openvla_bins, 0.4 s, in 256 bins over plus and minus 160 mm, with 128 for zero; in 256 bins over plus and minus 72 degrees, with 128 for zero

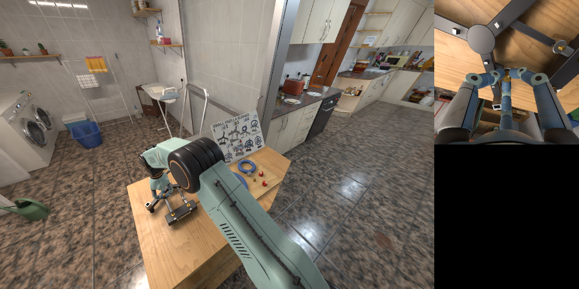R -273 258 744, 0 81 59, 48 52 -71, 9, tips 0 -12 146, 11 7 146, -11 6 146. Base. Camera 713, 0 -81 -59

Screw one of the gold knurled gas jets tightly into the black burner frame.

128 130 129 128 144 140 0 128 128 128 128 126 128 128 129 129 128 128 128
